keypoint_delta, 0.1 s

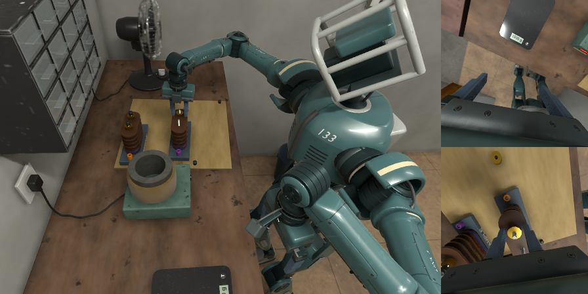R -112 706 847, 0 100 0, 100 0 -10, 37. L 158 569 274, 0 100 1, -30 -1 95, 110. Base. Camera 1747, 5 72 69, 100 -6 0

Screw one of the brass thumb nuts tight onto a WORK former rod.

R500500500496500501505500499 B500500500
